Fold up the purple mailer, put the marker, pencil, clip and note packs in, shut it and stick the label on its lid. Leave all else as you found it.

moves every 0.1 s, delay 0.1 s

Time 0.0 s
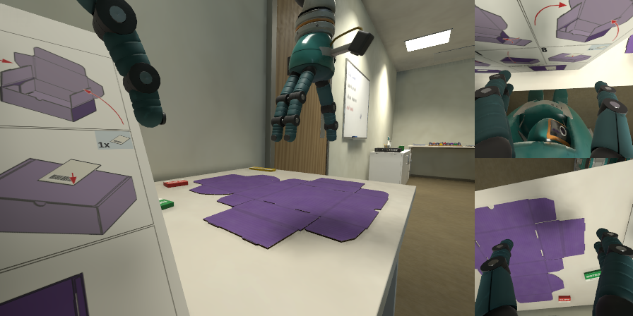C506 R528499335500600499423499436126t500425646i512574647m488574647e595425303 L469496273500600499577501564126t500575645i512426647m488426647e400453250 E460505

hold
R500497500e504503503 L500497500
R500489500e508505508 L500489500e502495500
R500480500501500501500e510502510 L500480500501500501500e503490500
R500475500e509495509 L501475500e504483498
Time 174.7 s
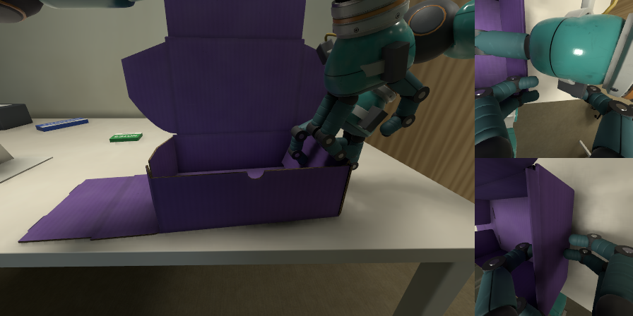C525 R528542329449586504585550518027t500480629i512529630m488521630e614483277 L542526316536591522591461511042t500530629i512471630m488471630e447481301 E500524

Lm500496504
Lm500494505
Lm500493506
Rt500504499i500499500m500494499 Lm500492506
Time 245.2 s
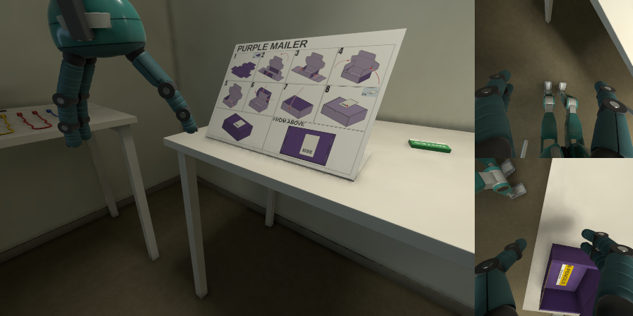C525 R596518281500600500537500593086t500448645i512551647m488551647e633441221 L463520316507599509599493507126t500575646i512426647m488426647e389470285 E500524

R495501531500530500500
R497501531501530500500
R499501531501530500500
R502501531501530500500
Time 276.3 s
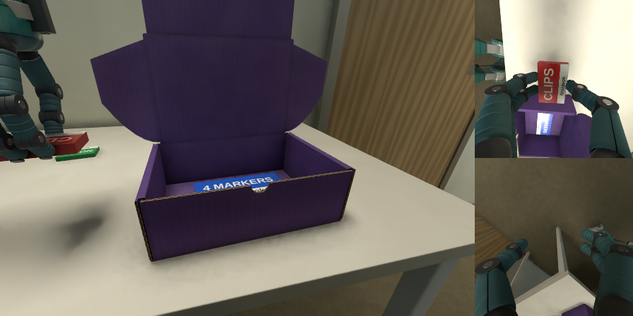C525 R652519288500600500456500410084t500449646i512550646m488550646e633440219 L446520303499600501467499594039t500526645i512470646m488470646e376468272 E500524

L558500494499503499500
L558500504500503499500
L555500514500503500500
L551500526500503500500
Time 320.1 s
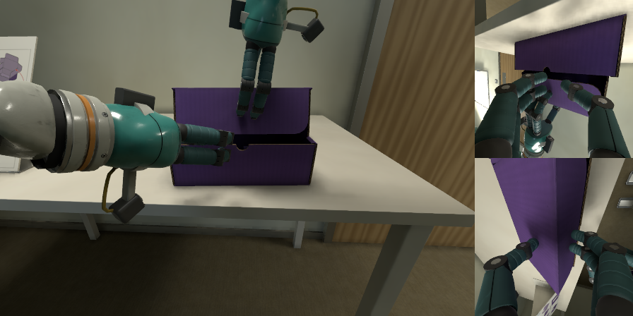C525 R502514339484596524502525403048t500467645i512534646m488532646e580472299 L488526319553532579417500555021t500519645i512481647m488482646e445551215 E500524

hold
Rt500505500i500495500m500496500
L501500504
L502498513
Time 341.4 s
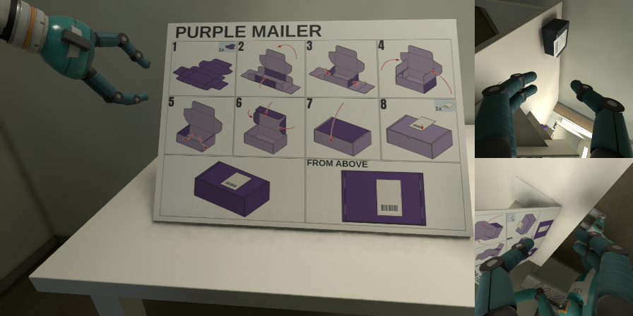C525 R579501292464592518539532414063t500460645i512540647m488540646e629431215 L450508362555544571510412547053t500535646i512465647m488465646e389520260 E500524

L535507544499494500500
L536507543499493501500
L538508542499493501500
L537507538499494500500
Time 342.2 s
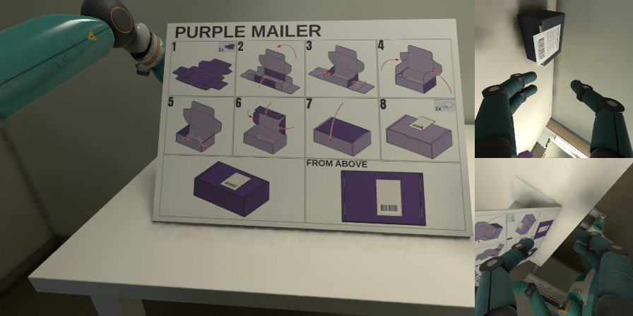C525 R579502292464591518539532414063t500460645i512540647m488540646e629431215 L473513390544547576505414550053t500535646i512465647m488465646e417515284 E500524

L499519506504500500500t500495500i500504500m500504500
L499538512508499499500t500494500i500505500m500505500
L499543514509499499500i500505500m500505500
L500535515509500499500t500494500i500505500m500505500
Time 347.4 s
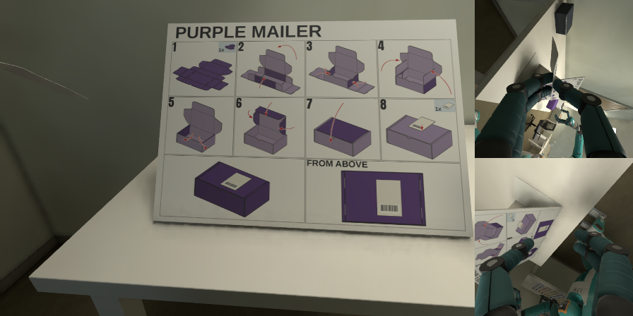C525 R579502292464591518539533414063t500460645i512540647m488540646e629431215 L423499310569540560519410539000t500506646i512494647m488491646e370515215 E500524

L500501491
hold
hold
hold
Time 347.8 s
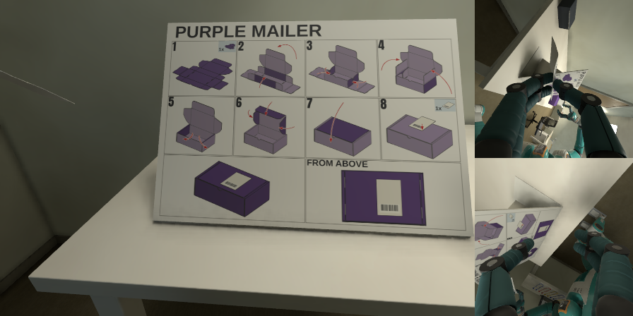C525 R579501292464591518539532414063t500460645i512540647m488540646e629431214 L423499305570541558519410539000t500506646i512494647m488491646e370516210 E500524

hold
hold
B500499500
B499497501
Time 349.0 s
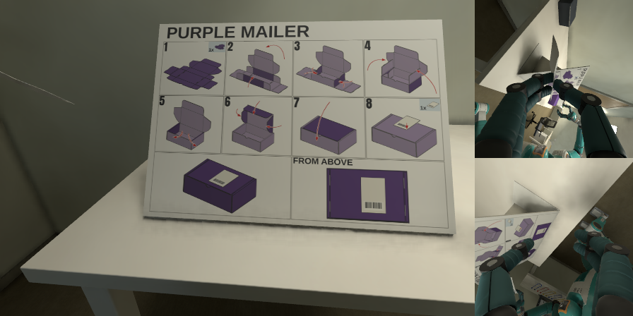C525 R579501292464591518539532414063t500460645i512540647m488540646e628431215 L423499306570541558519410539000t500506646i512495646m488491646e370516210 E500524

B495485504
B495484504
B494483505
B494481505
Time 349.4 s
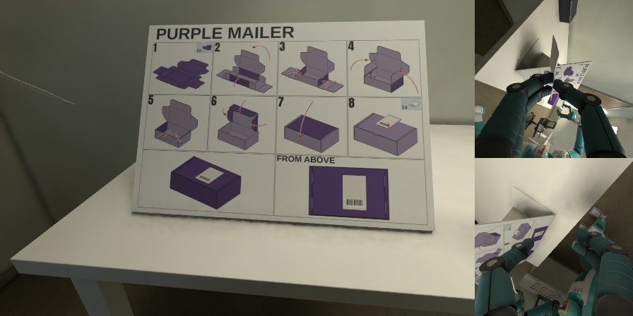C525 R579501292464591518539532414063t500460645i512540647m488540646e628431215 L423499306570541558519410539000t500506646i512495646m488491646e370516210 E500524

B494480505
B493479505
B493478506
B493477507
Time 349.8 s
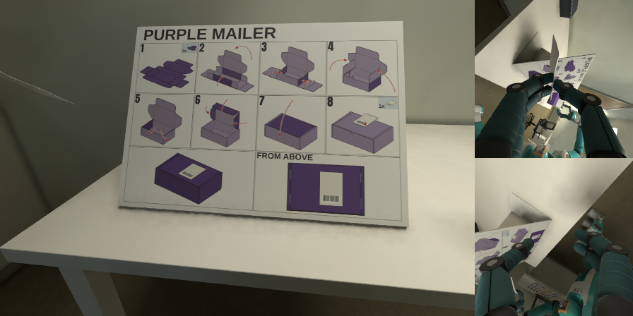C525 R579501292464591518539532414063t500460645i512540647m488540646e628431215 L423499306570541558519410539000t500506646i512495646m488491646e369516210 E500524

B492475507
B491474507
B491473507
B491472507
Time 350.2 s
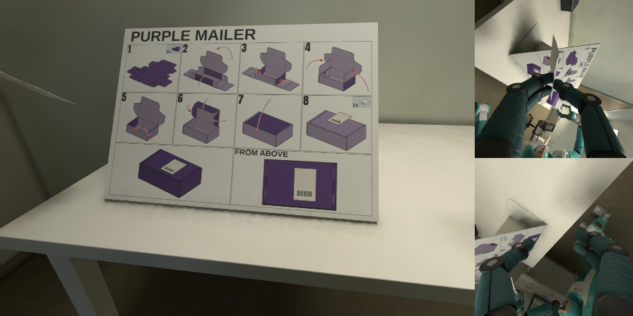C525 R579501292464591518539532414063t500460645i512540647m488540646e627431215 L423499306570541558519410539000t500506646i512495646m488491646e369516211 E500524

B491471507
B491471508
B491470509
B490468509
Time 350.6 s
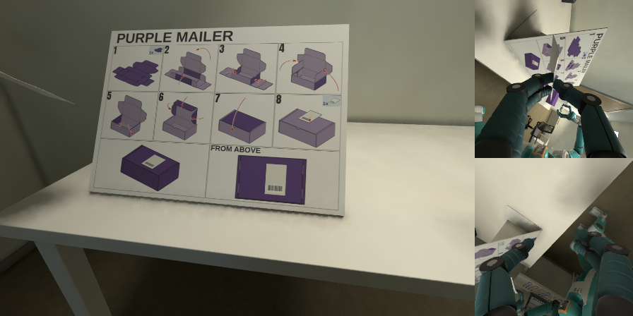C525 R579501292464591518539532414063t500460645i512540647m488540646e627431215 L423499306570541558519410539000t500506646i512495646m488491646e369516211 E500524

B489467508
B489466508
B489466509
B489465510
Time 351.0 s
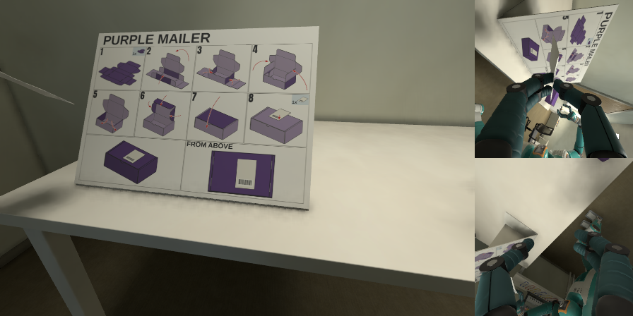C525 R579501292464591518539532414063t500460645i512540647m488540646e627431215 L423499306570541558519410539000t500506646i512495646m488491646e369516211 E500524

B489464510
B489464510
B488463510
B488462510
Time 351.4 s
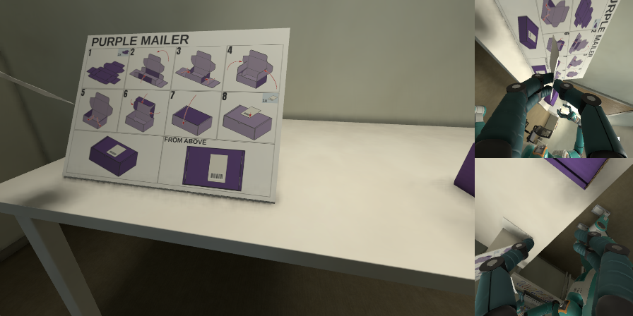C525 R579501292464591518539532414063t500460645i512540647m488540646e627431215 L423499306570541558519410539000t500506646i512495646m488491646e368516211 E500524

B488462510
B488462510
B488461510
L499500500 B487460510
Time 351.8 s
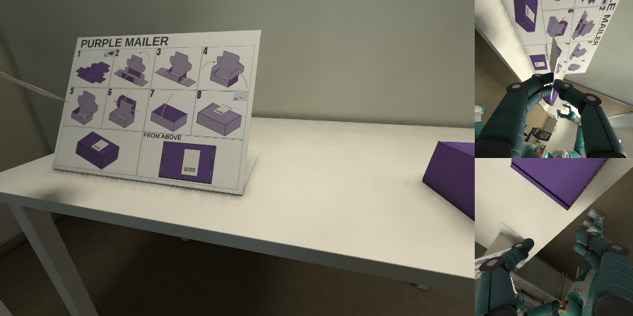C525 R579501292464591518539532414063t500460645i512540647m488540646e627431215 L423499306570541558519410539000t500506646i512495646m488491646e368516211 E500524

Li500508496m500507497 B487460511
B487460511
B488460511
B488460510
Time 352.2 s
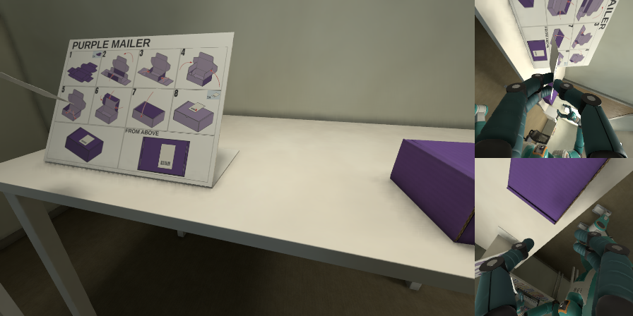C525 R579501292464591518539532414063t500460645i512540647m488540646e627431215 L422499306570541558519410539000t500506646i512494646m488491646e368516211 E500524

B487459511
B487459511
B487459511
B487459511
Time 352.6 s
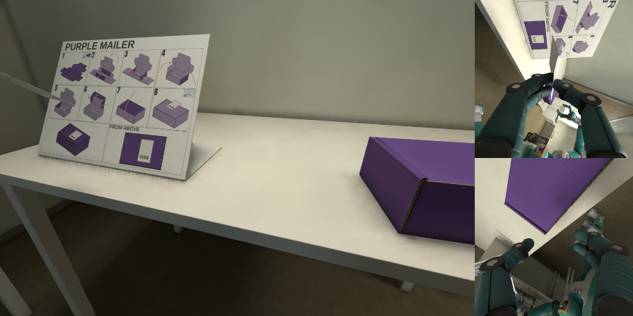C525 R579501292464591518539533414063t500460645i512540647m488540646e627431215 L422499306570541558519410539000t500506646i512494646m488491646e368516211 E500524

B487459511
B487459511
B487459511
B487460510
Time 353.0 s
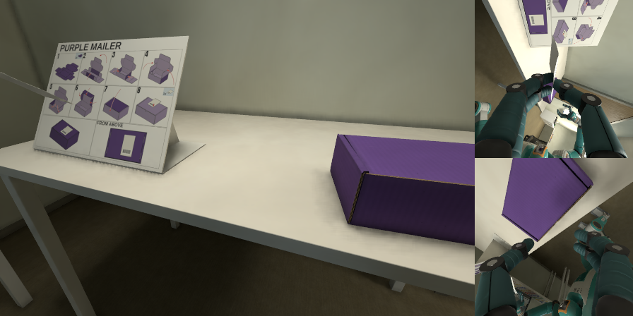C525 R579501292464591518539532414063t500460645i512540647m488540646e629431215 L422499306570541558519410539000t500506646i512494646m488491646e371516210 E500524

B487460510
B488460511
B488460511
B487460511
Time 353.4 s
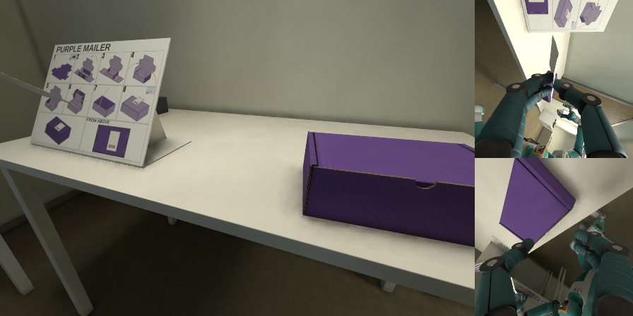C525 R579501292464591518539533414063t500460645i512540647m488540646e627431215 L422499306570541558519410539000t500506646i512494646m488491646e368516211 E500524

B487461510
B488462510
B488462510
B488462510
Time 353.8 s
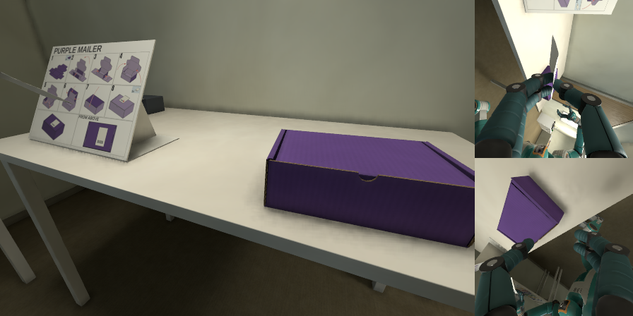C525 R579501292464591518539533414063t500460645i512540647m488540646e629431215 L422499306570541558519410539000t500506646i512494646m488491646e370516210 E500524

B488463510
B489464510
B489464510
B489465509
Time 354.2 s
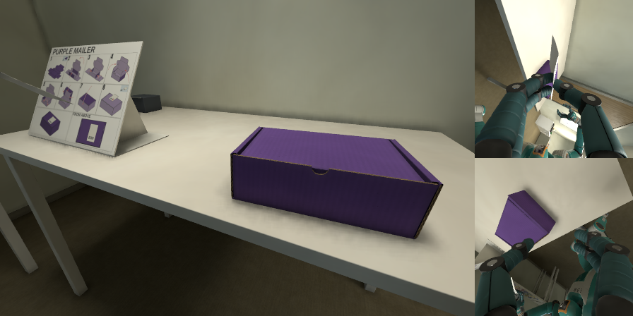C525 R579501292464591518539533414063t500460645i512540647m488540646e627431215 L422499306570541558519410539000t500506646i512494646m488491646e368516211 E500524

B489466509
B489466509
B490467509
B490468508
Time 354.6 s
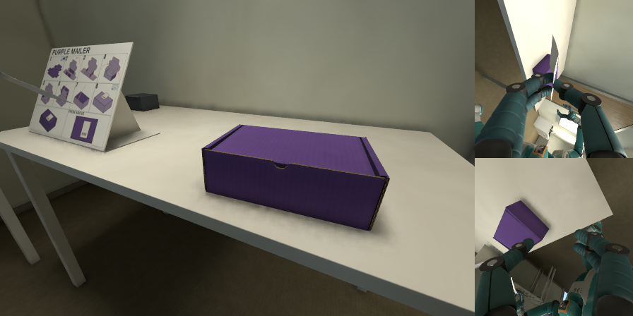C525 R579501292464591518539532414063t500460645i512540647m488540646e629431215 L422499306570541558519410539000t500506646i512494646m488491646e370516210 E500524

B490469508
B490470508
B491471508
B491472507
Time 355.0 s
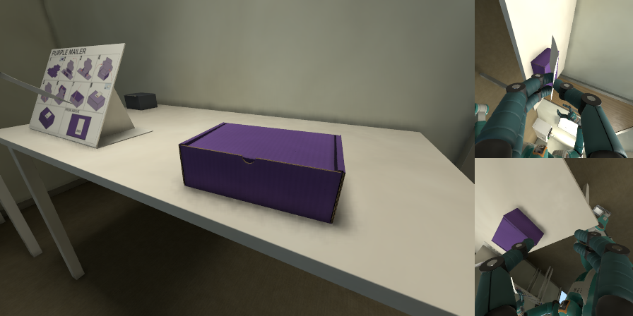C525 R579501292464591518539533414063t500460645i512540647m488540646e627431215 L422499306570541558519410539000t500506646i512494646m488491646e369516211 E500524

B491473507
B492474507
B492475507
B493476506
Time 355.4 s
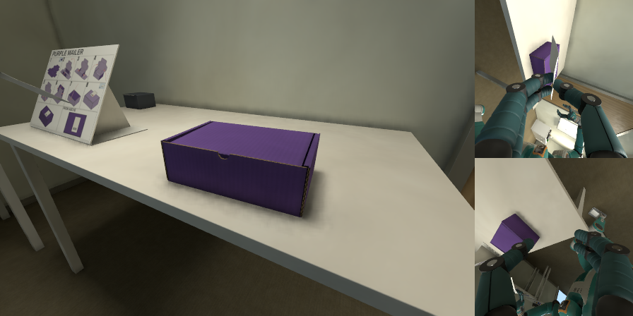C525 R579501292464591518539533414063t500460645i512540647m488540646e628431215 L422499306570541558519410539000t500506646i512494646m488491646e369516211 E500524

B493478506
B493479506
B493480506
B494481505
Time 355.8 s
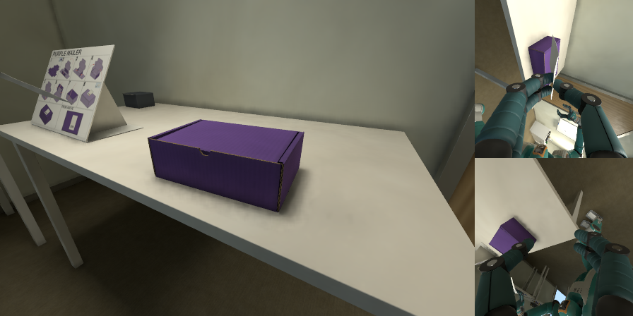C525 R579501292464591518539532414063t500460645i512540647m488540646e628431215 L422499306570541558519410539000t500506646i512494646m488491646e369516211 E500524

B494482504
B495483504
B495485504
B496486504
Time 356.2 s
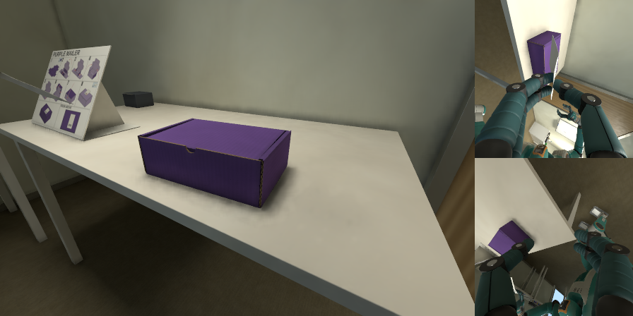C525 R579501292464591518539533414063t500460645i512540647m488540646e628431215 L422499306570541558519410539000t500506646i512494646m488491646e370516210 E500524

B496487504
B496489503
B497490502
B497491502
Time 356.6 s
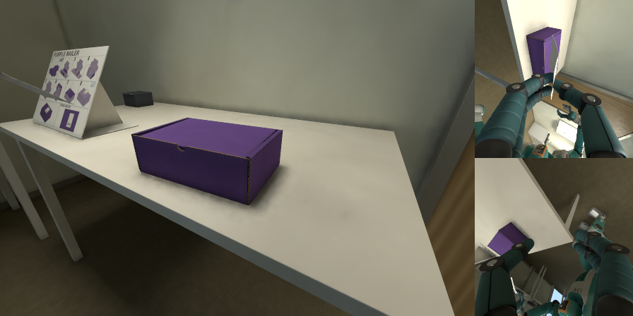C525 R579501292464591518539533414063t500460645i512540647m488540646e628431215 L422499306570541558519410539000t500506646i512494646m488491646e370516210 E500524

B498493502
B498495502
B498496501
B499497501
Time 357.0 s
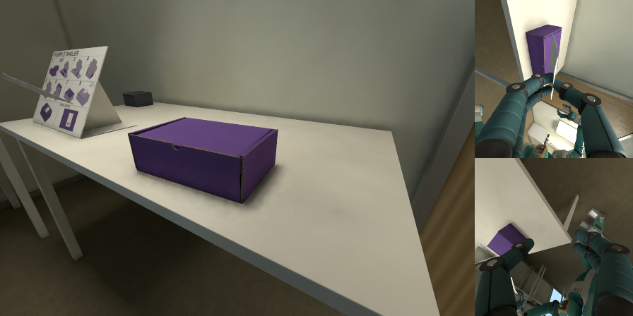C525 R579501292464591518539532414063t500460645i512540647m488540646e629431215 L422499306570541558519410539000t500506646i512494646m488491646e370516210 E500524

hold
hold
hold
hold
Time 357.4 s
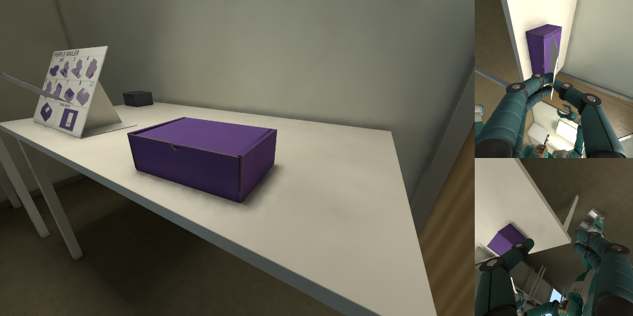C525 R579501292464591518539532414063t500460645i512540647m488540646e629431214 L422499306570541558519410539000t500506646i512494646m488491646e370516210 E500524

hold
hold
hold
R485502518t500503500i500497500m500497500 L521503508
R470503535t500512500i500488500m500488500 L542506516
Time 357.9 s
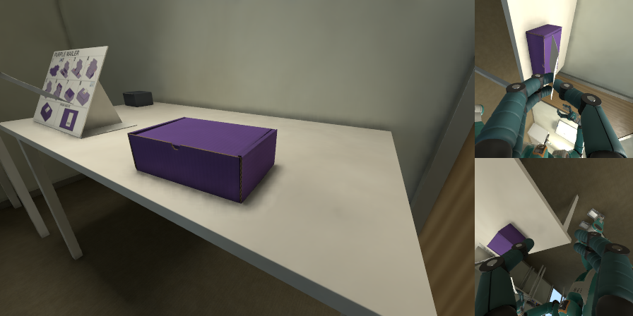C525 R578501293464592518539532414063t500460645i512540647m488540646e629431215 L423499306570541559519410539000t500506646i512494646m488491646e370516210 E500524

R465505543i500488500 L551507521
R465504542t500512500i500488500m500488500 L550507520
R464503541501500500500t500512500i500488500m500488500e494545563 L549507518e508505539
R466503538t500504499i500497499m500497499 L549506518e514510543
